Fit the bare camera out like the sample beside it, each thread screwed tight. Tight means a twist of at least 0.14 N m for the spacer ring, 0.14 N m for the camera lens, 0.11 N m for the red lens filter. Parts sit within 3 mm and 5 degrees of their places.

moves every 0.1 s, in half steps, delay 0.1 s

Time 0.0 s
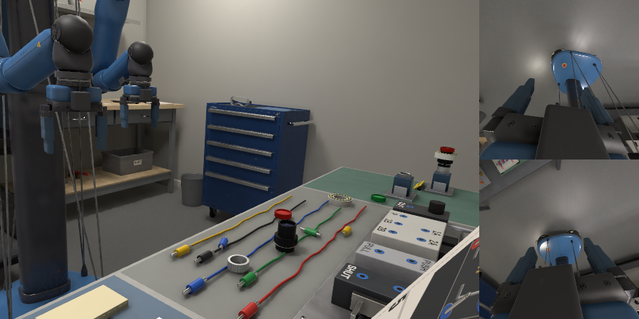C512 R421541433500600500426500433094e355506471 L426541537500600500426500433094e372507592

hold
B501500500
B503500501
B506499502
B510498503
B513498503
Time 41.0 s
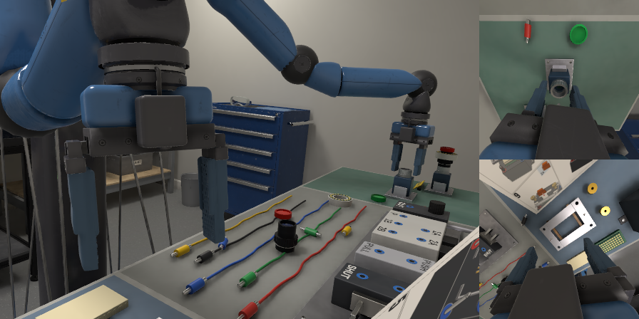C512 R490535317510599490412504453094e432512373 L622551480500600500429500570047e541487480

L455480453500476500500
L433486433500472500500
L419494422500470500500
L414500415499470502500
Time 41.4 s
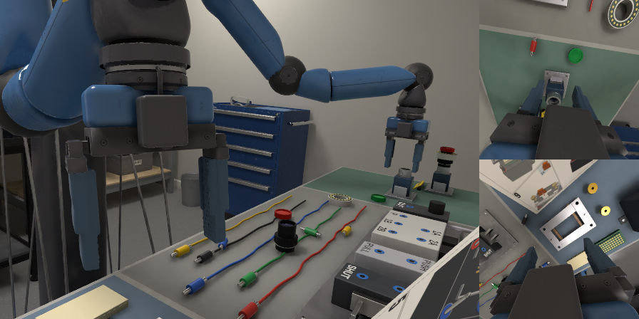C512 R490535317510599490412504453094e432512373 L610547469501600500417501555062e528498475

L413504414499470502500
L414504415500468503500
L414506415500468503500
L413506414499470502500
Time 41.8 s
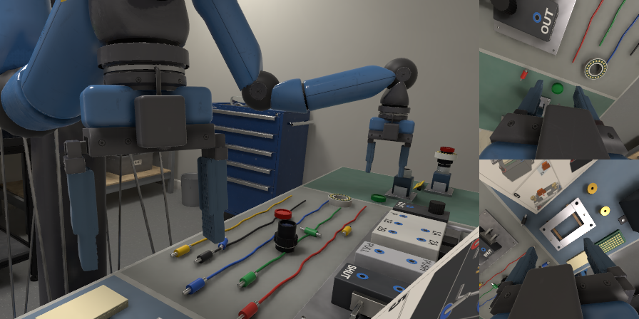C512 R490535317510599490412504453094e432512373 L591548450500600500406500534062e514506469

L413506414500470500500
L416504414500470500500
L416504414499470502500
L414506415499468502500
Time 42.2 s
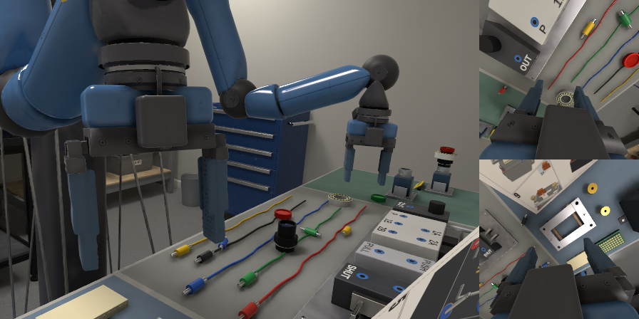C512 R490535317510599490412504453094e432512373 L573549432501600501401501512062e502510466

L414506415499468502500
L416504414499470502500
L414504412499470502500
L413506414499470502500
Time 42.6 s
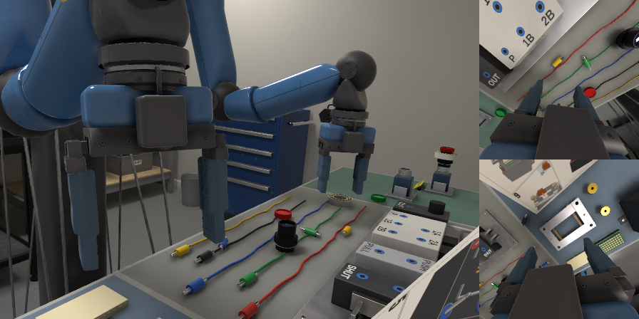C512 R490535317510599490412504453094e432512373 L554550413500600500401500488062e494512463

L416508416499470502500
L421508420500470500500
L433508430500468500500
L447510444499470502500
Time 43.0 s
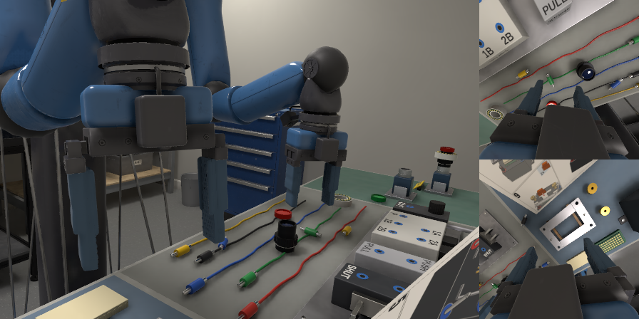C512 R490535317510599490412504453094e432512373 L536551395501600501406501466062e490511458

L463512463497474500500
L479512478497480500500
L491510492499490502500
L497504497
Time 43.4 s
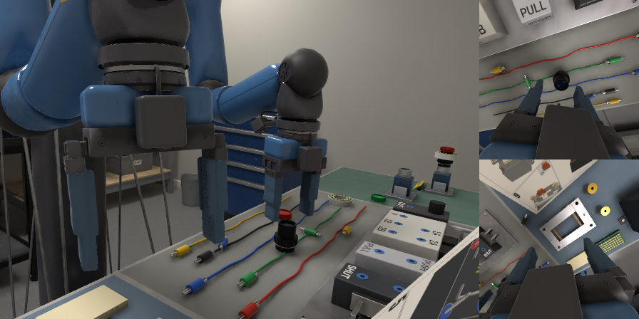C512 R490536317510599490412504453094e432512373 L529554388500600500414500450062e489511456

hold
hold
hold
L500510497
L500524497
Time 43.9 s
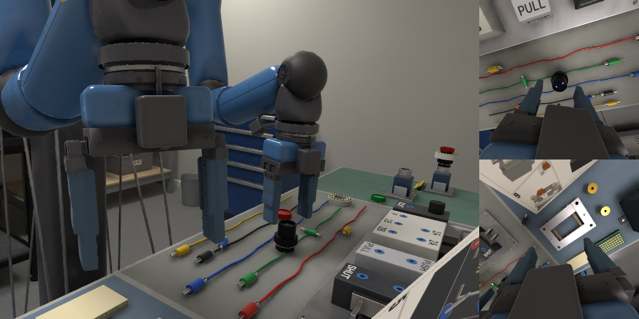C512 R490535317510599490412504453094e432512373 L529554388500600500414500449062e489511456

L500536497
L501542498
L500534500
L500522500500500500460
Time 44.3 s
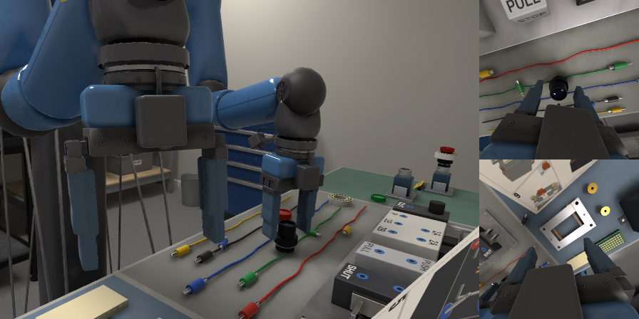C512 R490535317510599490412504453094e432512373 L529563388500600500414500449062e489511456

L500510500500500500460
L500502500500500500460
L500500500
L500500500500500500460
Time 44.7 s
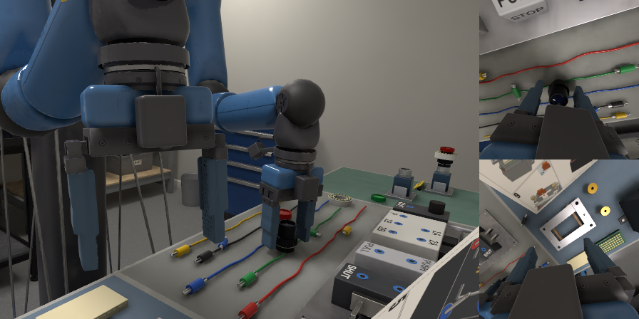C512 R490535317510599490412504453094e432512373 L529565388500600500414500449048e489511456

L500500500500500500460
hold
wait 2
L503482505498476499500
L513466516498450499500
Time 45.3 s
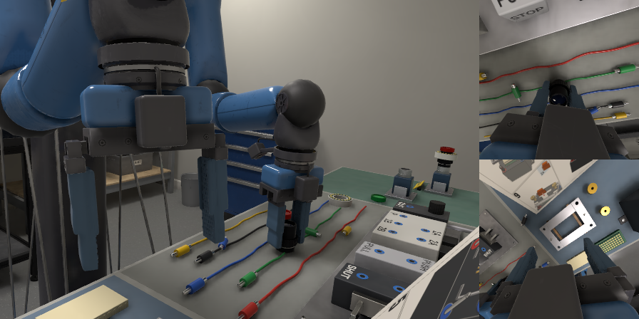C512 R490536317510599490412504453094e432512373 L529564388500600500415500447038e489511457

L538460539500430500500
L562462563502418501500
L578468579500412500500
L583476585500410500500
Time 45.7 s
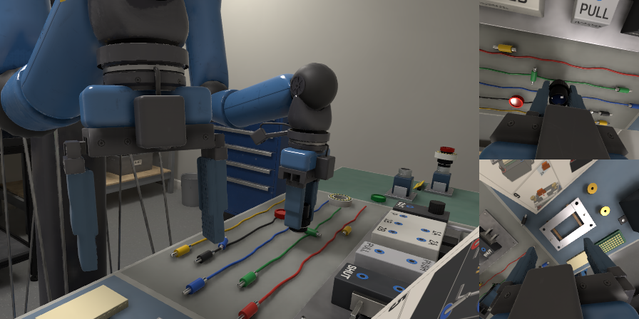C512 R489536317510599490412505453094e432512373 L539556398500600500456500410038e491512461

L583480588502410501500
L586482588501410498500
L586484588501410498500
L584486586501410498500
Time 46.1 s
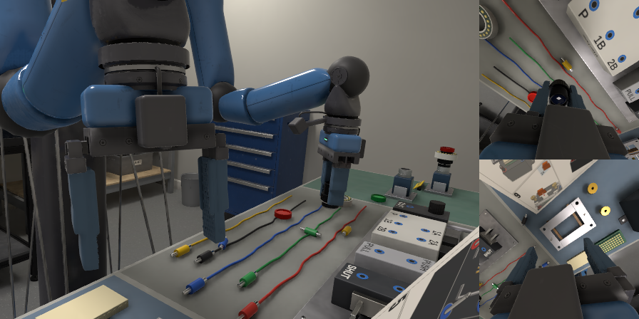C512 R490535317510599490412505453094e432512373 L558552417500600499524499403038e497511465

L586484585501410498500
L587484586500410500500
L586484588500410500500
L586484588503410500500
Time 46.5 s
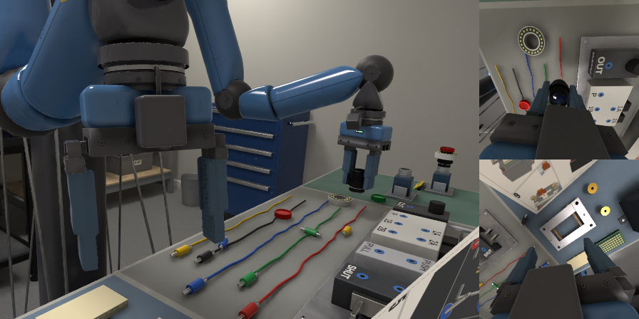C512 R490535317510599490412505453094e432512373 L577549436500600499580500440038e507508467

L586484588503410500500
L586484585501410498500
L586484585500410497500
L584482586501410498500
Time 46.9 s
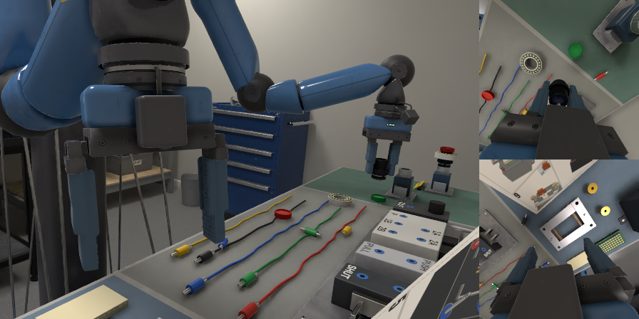C512 R490536317510599490412505453094e432512373 L596546455500600500600500506038e521502472

L584484586501410498500
L581486581501410498500
L570490569501410498500
L556492555501414498500
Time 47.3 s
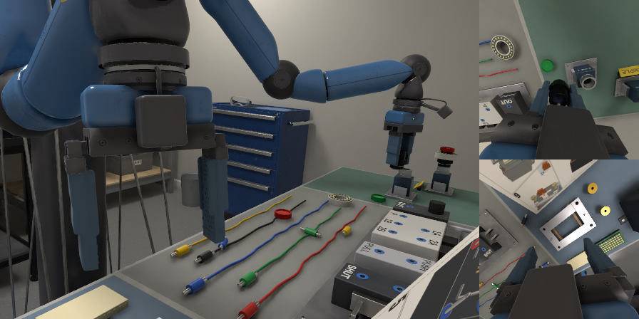C512 R490535317510599490412504453094e432512373 L614543473499600500573500568038e536491478

L539496537500426497500
L524500522500442497500
L510502510500468500500
L503500503
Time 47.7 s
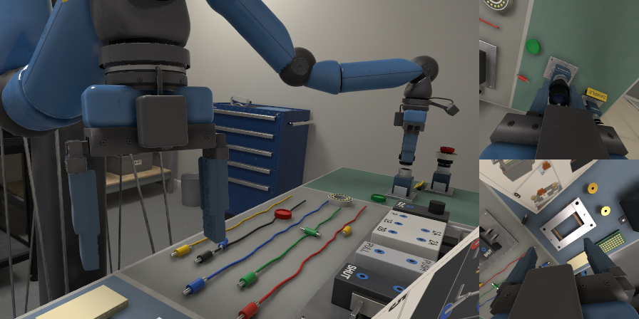C512 R490535317510599490412504453094e432512373 L621543481500600500530500595038e542486481

hold
L498500499
hold
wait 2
L498504499
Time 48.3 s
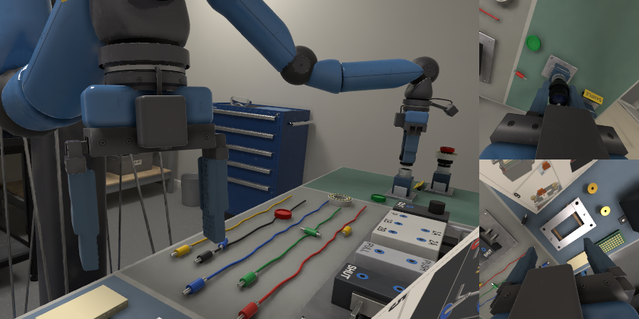C512 R490535317510599490412504453094e432512373 L621543481500600500529500596038e542486481

L498510499
L500512500
L500510500501508498500
L500506500500548500500
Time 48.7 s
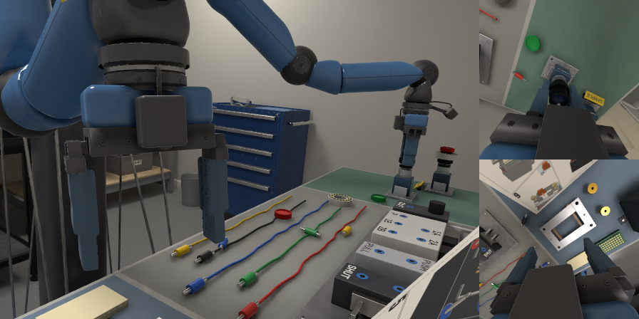C512 R490535317510599490412504453094e432512373 L622545480500600500532500595038e541486481

L500502500500592500500
L499502502500610500500
L500502500500614500500
L500504500500614500500
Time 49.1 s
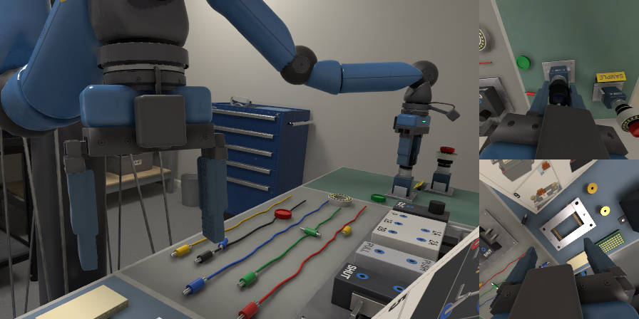C512 R490535317510599490412504453094e432512373 L622545481500600500589500546038e542486481

L500504500500614500500
L500502500500616500500
L500502500500616500500
L500502500500614500500
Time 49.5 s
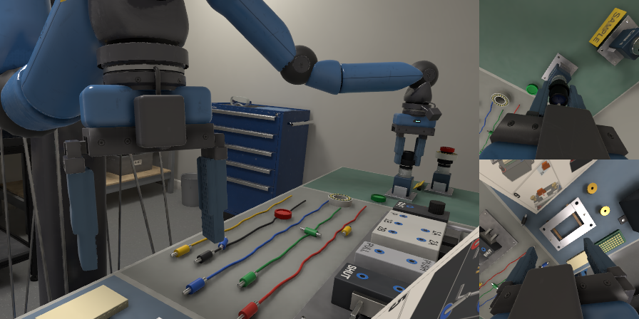C512 R490536317510599490412504453094e432512373 L622545481500600500592500461038e542486481

L500502500500614500500
L500502500500614500500
L500500500500614500500
L500500500500614500500
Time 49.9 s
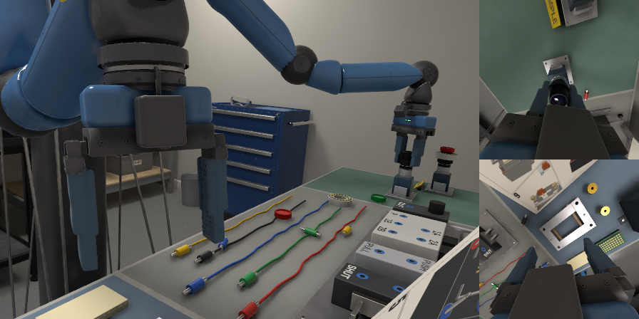C512 R490536317510599490412504453094e432512373 L622545481500600500530500404038e542486481

L500500500500616500500
L500500500500616500500
L500500500500614500500
L500498500500614500500
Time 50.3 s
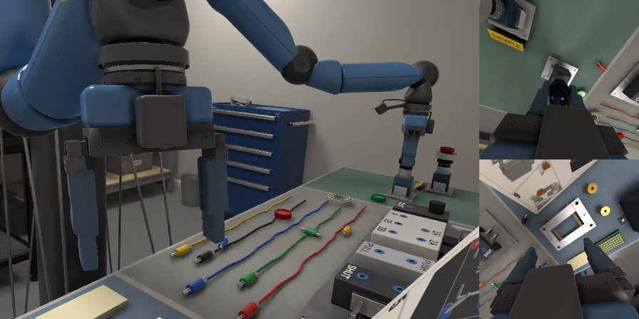C512 R490535317510599490412504453094e432512373 L622545480500600500445500416038e542486481

L500498500500614500500
L498498499500614500500
L498498499500614500500
L498498499500616500500
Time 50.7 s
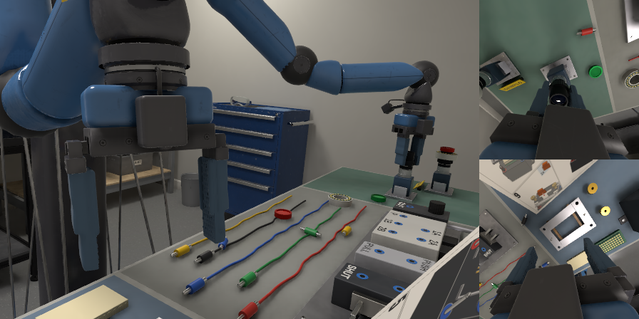C512 R490535317510599490412504453094e432512373 L622546480500600500401500488038e542486480

L498498499500616500500
L498498499500614500500
L500496500500614500500
L499496502500614500500
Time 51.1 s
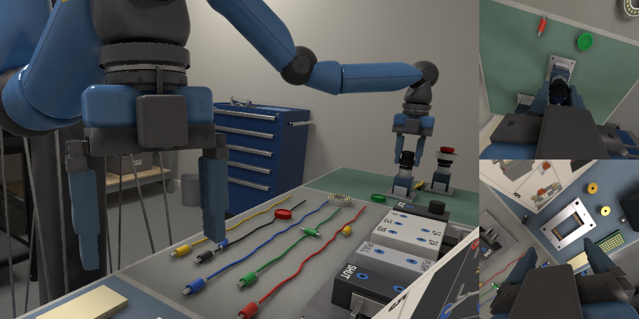C512 R490535317510599490412504453094e432512373 L622546480500600500427500568038e541486480

L499494502500606500500
L498494499500566500500
L498494499500524500500
hold
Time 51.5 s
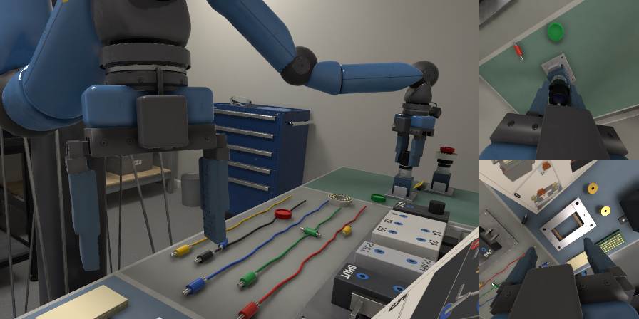C512 R490535317510599490412504453094e432512373 L622546480500600500470500596038e541486481

hold
L500496500500498500511
L500498500500490500500
L500500500500450500500
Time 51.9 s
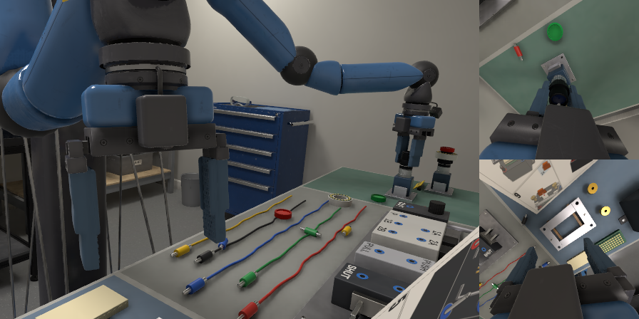C512 R490535317510599490412504453094e432512373 L622546480500600500468500595038e541486481

L500500500500408500500
L500500500500390500500
L499500502500386500500
L497500500500386500500
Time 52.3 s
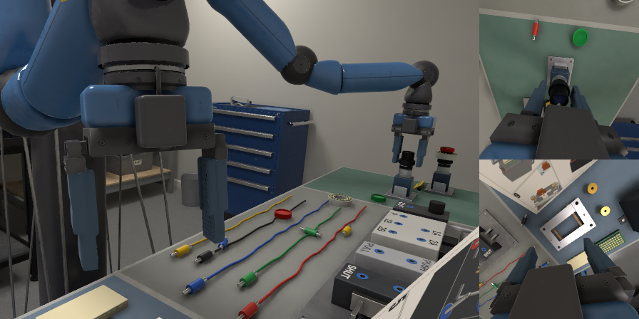C512 R490536317510599490412504453094e432512373 L622545480500600500411500545049e542486481

L497500500500386500500
L500500500500386500500
L500500500500386500500
L500500500500386500500
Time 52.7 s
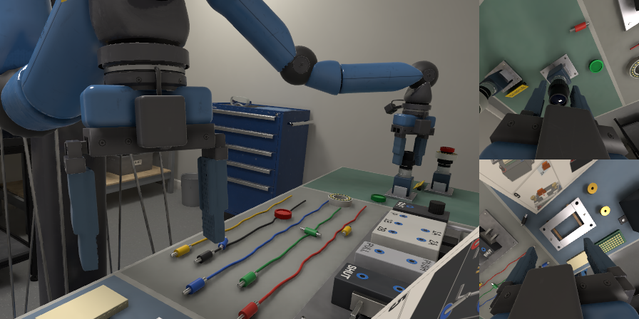C512 R490535317510599490412504453094e432512373 L622546480500600500408500461049e541486481

L500500500500384500500
L500498500500386500500
L500498500500386500500
L500498500500386500500
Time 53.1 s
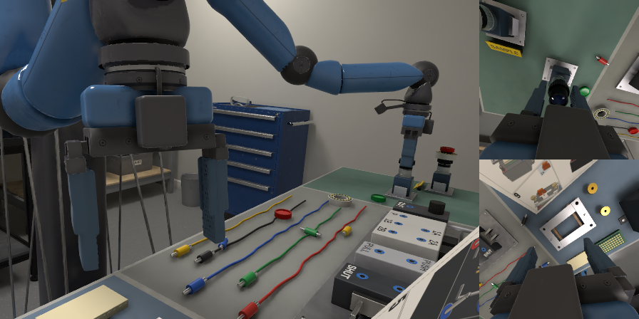C512 R490535317510599490412504453094e432512373 L622546480500600500471500404049e542486480

L497500500500386500500
L497500500498386499500
L500500500498386499500
L500500500500386500500
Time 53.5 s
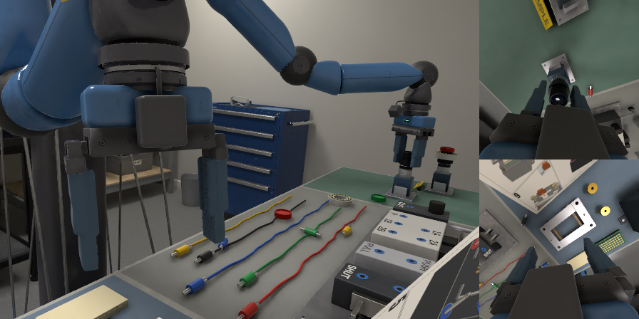C512 R490535317510599490412504453094e432512373 L622546480500600500555500416049e541486481

L500498500500386500500
L500498500500386500500
L500500500500386500500
L500500500500386500500
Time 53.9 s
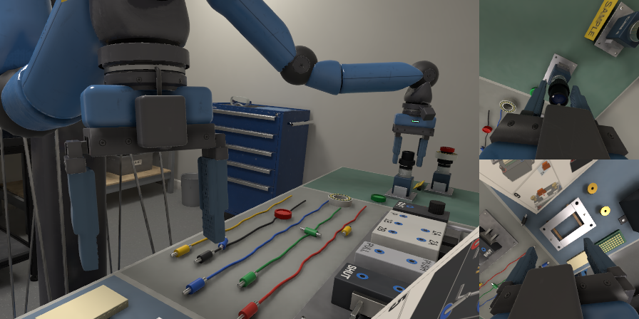C512 R490535317510599490412504453094e432512373 L622546480500600500599500488049e542486481

L500498500500386500500
L499498502500386500500
L499500502500386500500
L500500500500386500500
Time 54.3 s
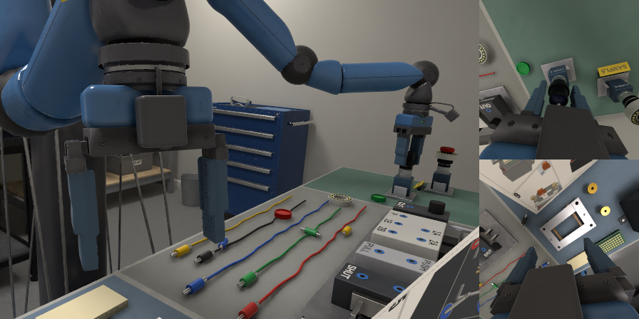C512 R490535317510599490412504453094e432512373 L622546481500600500573500568049e542486481

L500500500501394498460
L500500500501434498460
L498500499500476500460
L500498500500498500500
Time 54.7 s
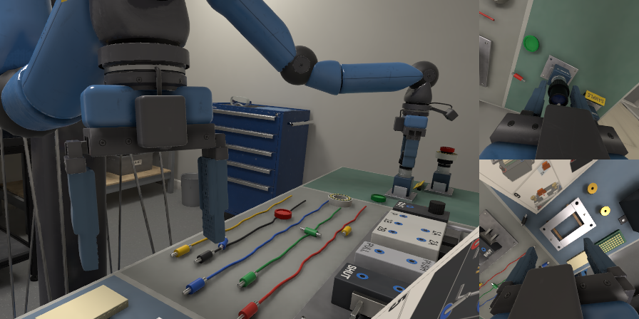C512 R490535317510599490412504453094e432512373 L622546480500600500530500596049e542486481

L500498500500512500500
L500498500500552500460
L500498500500594500500
L500498500500612500500
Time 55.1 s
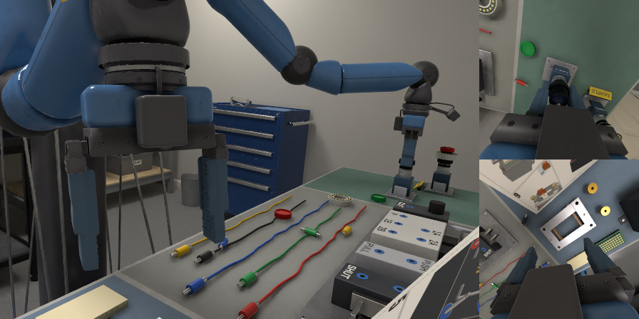C512 R490535317510599490412504453094e432512373 L622546481500600500563500577039e542486481

L500498500500614500500
L500498500500614500500
L500498500500614500500
L500498500500614500500
